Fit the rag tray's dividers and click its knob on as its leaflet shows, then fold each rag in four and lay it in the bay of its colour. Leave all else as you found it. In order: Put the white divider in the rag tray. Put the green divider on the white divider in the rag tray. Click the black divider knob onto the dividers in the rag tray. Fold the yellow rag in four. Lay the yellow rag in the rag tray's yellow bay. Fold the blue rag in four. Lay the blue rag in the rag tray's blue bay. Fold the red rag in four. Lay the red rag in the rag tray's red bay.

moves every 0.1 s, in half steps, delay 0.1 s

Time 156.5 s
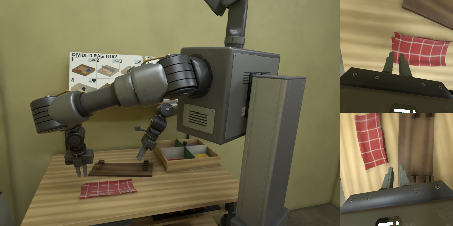C512 R462623527454588487473500596016e547545565 L404627484498596527598497518016e413538409

hold
hold
R499500501
hold
hold
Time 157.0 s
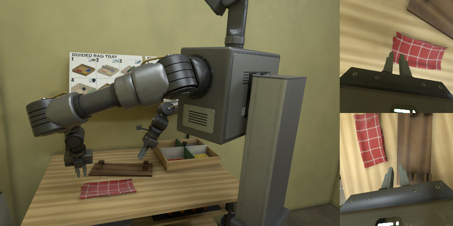C512 R463623528454588487473500596016e548545566 L403627483498595530596494526016e413538406

L500532508501502499524
L500564520
L501576521501504499500
L500568520
L500552511500502500500
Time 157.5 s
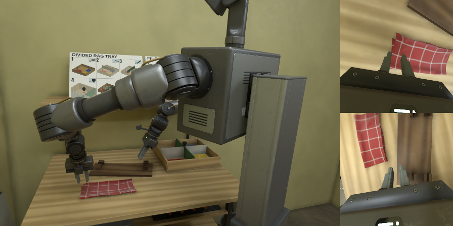C512 R463623528454588487473500596016e548545566 L404637486499595530597493524033e415544411

L501536504
L500528500
L501526499
L500516500
L500506500
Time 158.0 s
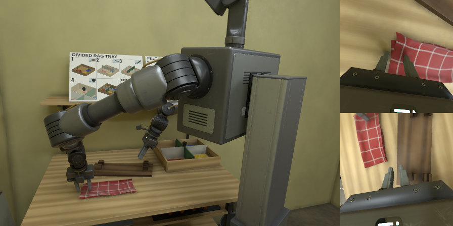C512 R463623528454588487473500596016e548545566 L404648488500595530597493523040e419550416

hold
hold
L510504501500500500460
L518504504
L527504507
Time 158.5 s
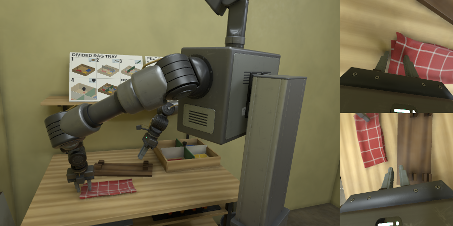C512 R463623528454588487473500596016e548545566 L404648488499595530597494524040e419550415

L530504507
L518504504
hold
hold
hold
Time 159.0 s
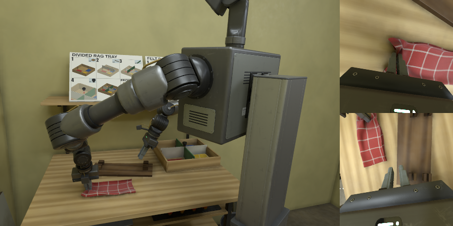C512 R463623528454588487473500596016e548545566 L408648489499595531597493524004e420551415

L508480500
L520456503e483474492
L528442508
L537444508
L550448513
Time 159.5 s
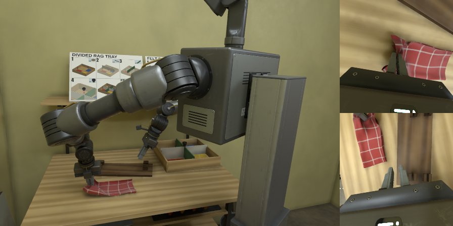C512 R463623528454588487473501596016e548545566 L412641490499595531597493524004e417547413

L562454517
L572464518
L575478518
L579494520
L578510518
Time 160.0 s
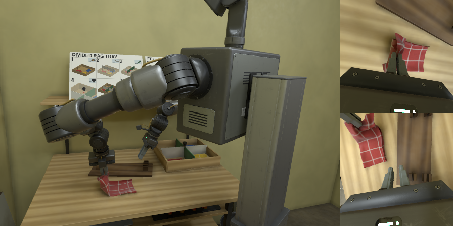C512 R463623528454588487473500596016e548545566 L428630494499595531597493524004e417546415

L574522517
L566532515e523528531
L557540514e523528528
L547542513
L541544510
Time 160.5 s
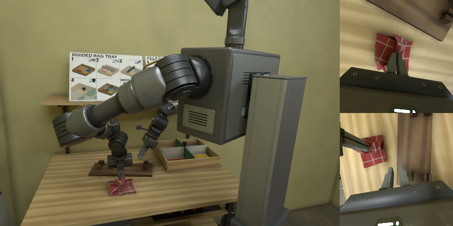C512 R463623528454588487473500596016e548545566 L446636498499595530597493524004e422553423

L537542508
L524528504
hold
hold
L500500500
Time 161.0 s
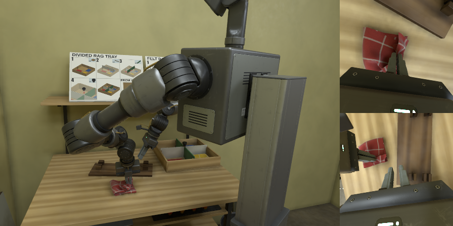C512 R463623528454588487473500596016e548545566 L454644500499595531597493524004e427559426

L500500500500500500512
hold
hold
hold
hold
hold
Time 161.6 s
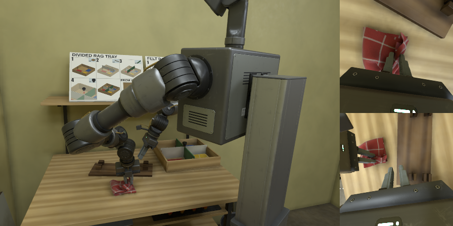C512 R463623528454588487473500596016e548545566 L454645500499595530597493524016e427559426

L504500501
L518500504
L533500507
L537500508
L538492510
L530456507
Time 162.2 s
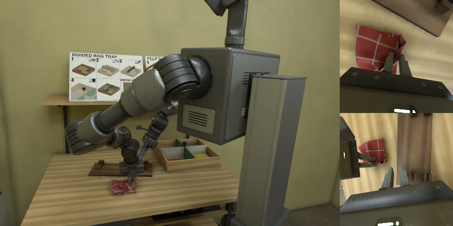C512 R463623528454588487473500596016e548545566 L459645501499595531597493524016e429561428

L511420503e482462521
L472422492499500499500
L431450479496500499500
L404472472494500497500
L395482472496500499500
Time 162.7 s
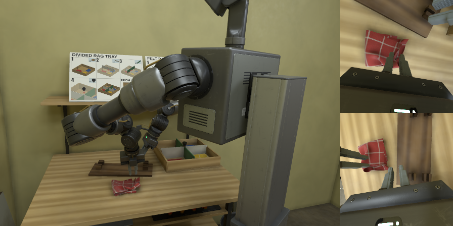C512 R463623528454588487473501596016e548545566 L457630500500596530597493524016e424553429

L395486472496500499500
L404488472494500500500
L441492483
L479496493
hold
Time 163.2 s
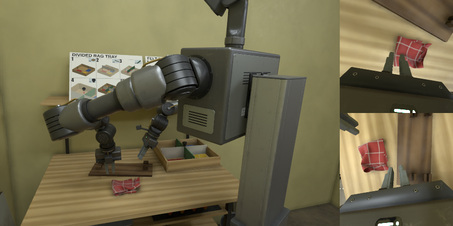C512 R463623528454588487473500596016e548545566 L432627494501597526597493524016e417545419

L500500500
L506502503500500500524
L537510511499498504500e509506525
L571518522497496508500
L589522530497494511500
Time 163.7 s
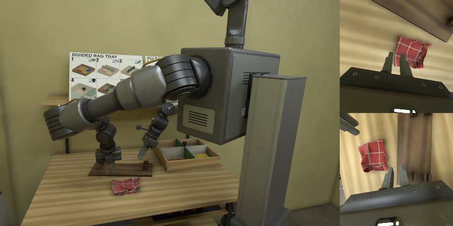C512 R463623528454588487473500596016e548545566 L437628495499597525597495525033e419547424

L592524530496494513500
L588528528496496513500
L579534522497496511500
L555538515499496507500
L533542507
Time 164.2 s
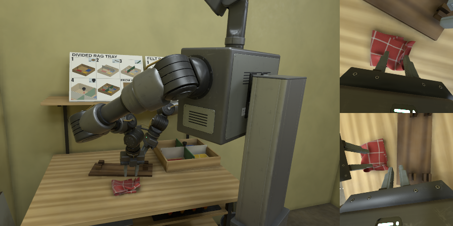C512 R463623528454588487473500596016e548545566 L459636502488597522596506529040e432556440

L517542506
L514542503
L516530504
L518522504e511508508
L514516506
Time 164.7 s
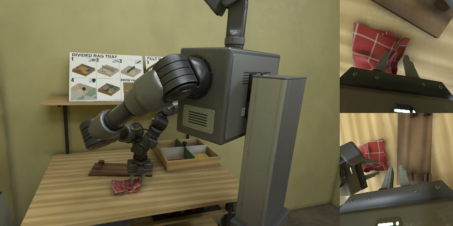C512 R463623528454588487473500596016e548545566 L464645503487597521595506530040e436561441

L507516504
hold
hold
hold
hold
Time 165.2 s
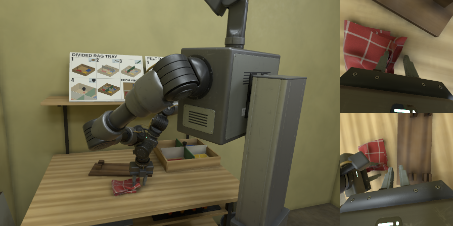C512 R463623528454588487473500596016e548545566 L466648504487597522595506530040e437562442

L492504497500500500460
L483504494
L475504492
L479504493
L486506494
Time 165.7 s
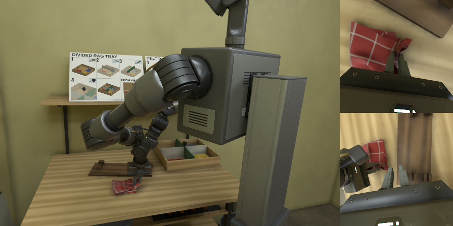C512 R463623528454588487473500596016e548545566 L462648503486597522595507530004e436561441

L494506497
hold
hold
L490480496
L482454493
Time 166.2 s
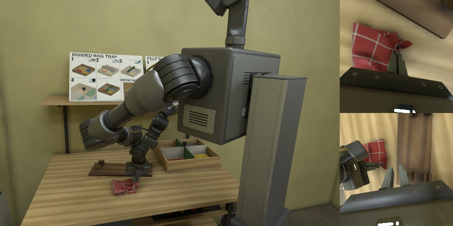C512 R463623528454588487473500596016e548545566 L461648503487597522595506529002e435561440

L469438492
L462438487
L446442483e460456477
L435450480e458454469
L426462478500500497500e459460456
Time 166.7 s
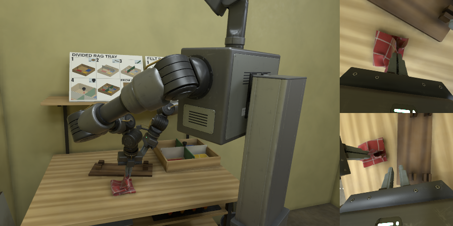C512 R463623528454588487473500596016e548545566 L451632499487597522595506530002e427553436

L425474476501500496500
L425488476503500492500
L438502480504500490500
L487518496504500487500
L538528513504500487500
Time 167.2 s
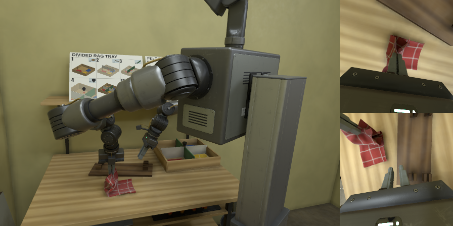C512 R463623528454588487473500596016e548545566 L434630494495597524596498530002e418547422

L559534520503500492500
L557536517501500496500
L550538515
L542542511
L538542510
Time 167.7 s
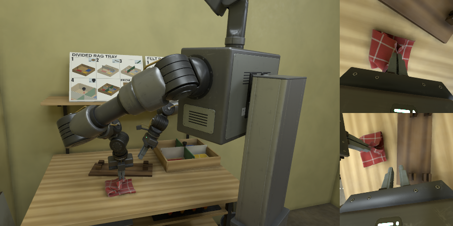C512 R463623528454588487473500596016e548545566 L447638498499597525595494529002e423553425

L534538511e520522517
L524524507
L508508503
hold
hold
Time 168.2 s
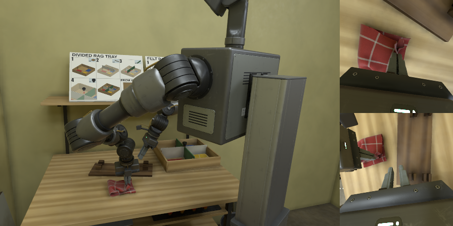C512 R463623528454588487473501596016e548545566 L452645500499597525595494529002e428558429

L500498500500500500513
hold
hold
hold
hold
hold
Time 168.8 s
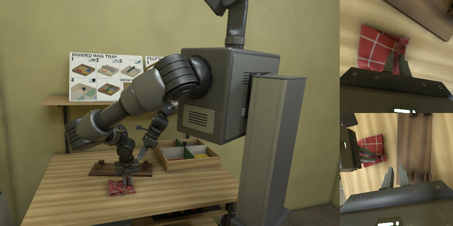C512 R463623528454588487473500596016e548545566 L452645500499597525595494529015e428558429

L503500500
L508500503499500507500
L514502506496500516500
L518500507496500518500
L520500508493500518500
L520500508493500518500
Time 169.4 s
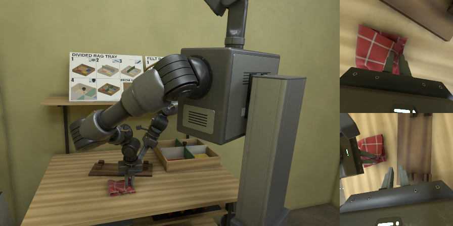C512 R463623528454588487473500596016e548545566 L455645501491597523596502529015e430559434

L520498508494500517500
L520484506497500511500
L518464504
L506442500501500496500e480458520
L487432493501500490500e453428507
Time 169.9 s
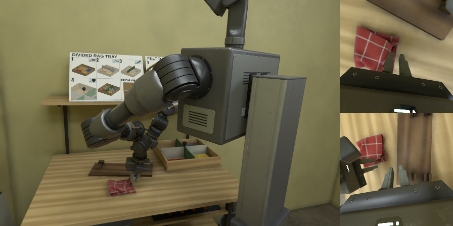C512 R463623528454588487473500596016e548545566 L461640503480596520595514529015e434557444

L459438485503500486500e436424473
L436454476503502483500e435444438
L418472469503502483500e442464417
L411488468504502484500e455484407
L408496468506504486500e466490410
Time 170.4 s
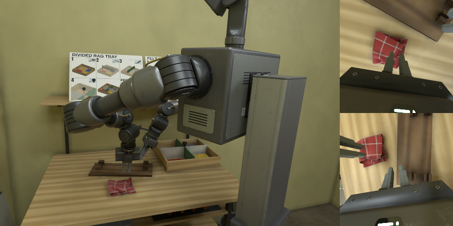C512 R463623528454588487473501596016e548545566 L448628498491597523596502529015e422545434

L414496470504504487500
L446496483
L480498494
hold
hold
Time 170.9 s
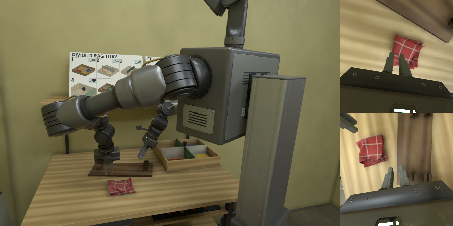C512 R463623528454588487473500596016e548545566 L432627493500597525596493526015e416542419

hold
L500534497500498500522
L500566494500494500500
L501576493500492500500
L501568496501494499500
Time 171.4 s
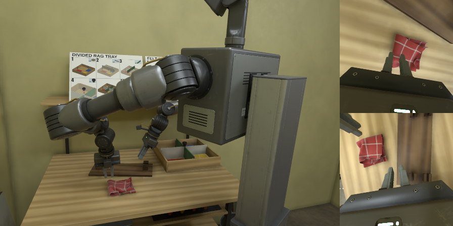C512 R463623528454588487473500596016e548545566 L432634492499597525596494528025e418546419

L500552497
L500536497501498501500
L501526499
L501524499
L500516500
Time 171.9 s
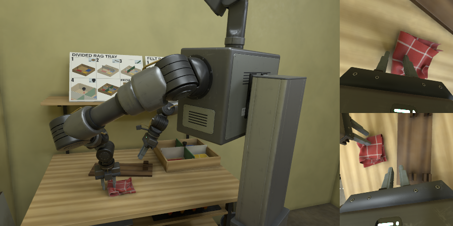C512 R463623528454588487473500596016e548545566 L432647491498597526595493531037e422554418

hold
hold
hold
L508504503499500499463
L518506507
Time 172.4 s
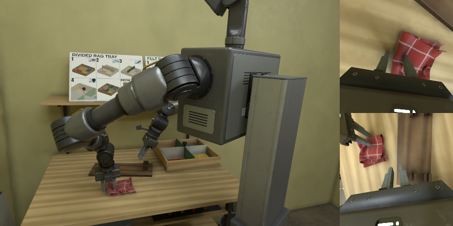C512 R463623528454588487473500596016e548545566 L432648492498597526595493531037e422554418

L525506508e504502513
L528506508
L520506506
hold
hold
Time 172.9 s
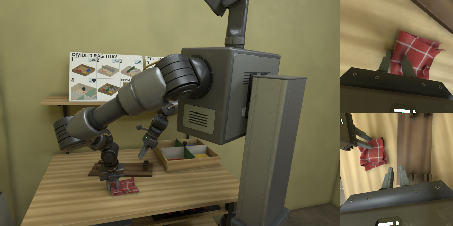C512 R463623528454588487473500596016e548545566 L436648493499597526595493531016e423555421

hold
hold
hold
hold
R500496500 L506474500
R499490501 L510442501
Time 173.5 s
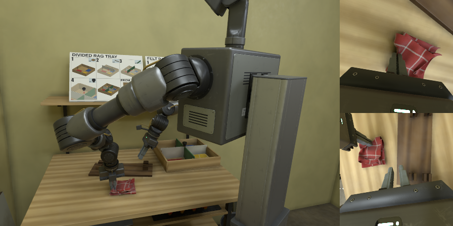C512 R463623528454588487473500596016e548545566 L436648493499597526595493531003e423555421

R499486501 L510422504
R500484500 L513418504
R501486499 L517408506e480452514
R500486500 L523398508e480444523
R500488500 L525394508e479430533
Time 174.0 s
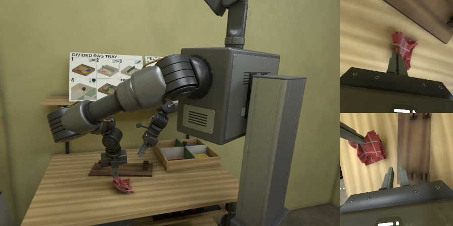C512 R463619528454588487473500596016e548543567 L439629494499597526595493531003e418546421

R501488501 L525394508e477410540
R501486501 L520390506e477382542
R500486500 L513396504e480388528
R501492499 L506434500e492430517
Le497474506
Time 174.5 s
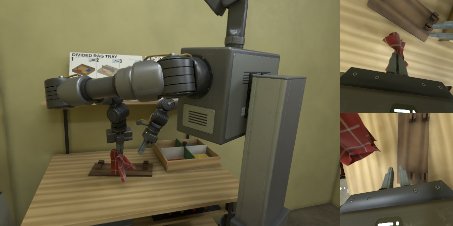C512 R463616528454588487473500596016e548541568 L445601496498596526595493531003e412522429

hold
hold
hold
hold
L503498500
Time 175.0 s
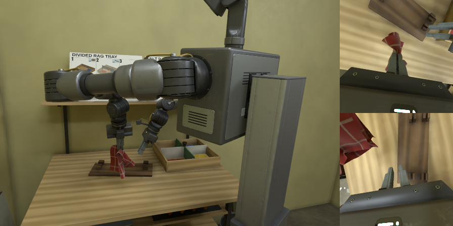C512 R463616528454588487473500596016e548541568 L445598496499597526595493531003e412519430

R501500499 L501498501
hold
hold
R501500501
hold
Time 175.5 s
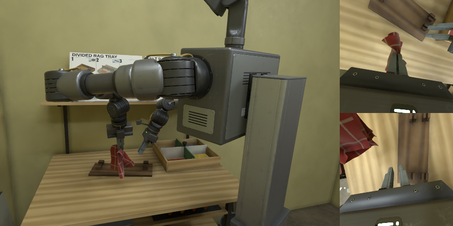C512 R463616528454588487473500596016e548541568 L445598496499597526595493531003e412519430

hold
B500500496
B500500486
B500500473
R503500503500502500500 L504500504 B500500461
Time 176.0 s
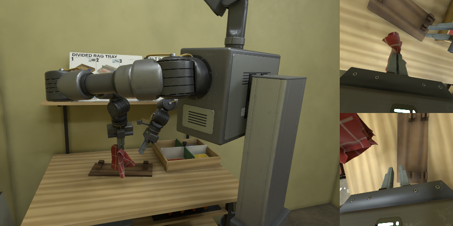C512 R466616530454588488476500597016e553541569 L446598499500597526595493529003e412519436

B500500450
B500500441
R503500503 B500500433
B500500427
L503498500 B500500423
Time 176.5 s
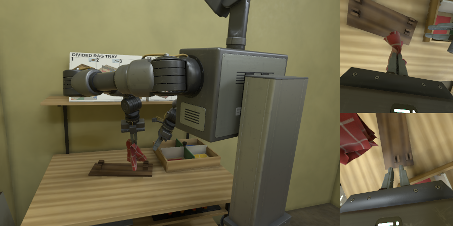C512 R485616546452588497494500600016e575541568 L460598519504597525599493511003e415519461

L503498500500502500500 B500500420
B500500421
B500500422
B500500426
B500500431
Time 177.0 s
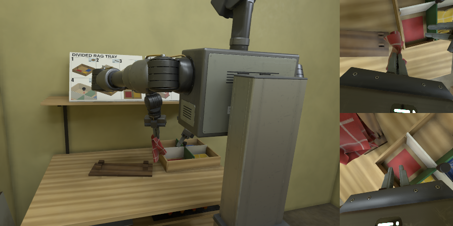C512 R524616564454588512526501597016e620541555 L492598546512597522598493479003e432519508

B500500439
B500500446
B500500457
B500500469
R496500499 L496500499 B500500481
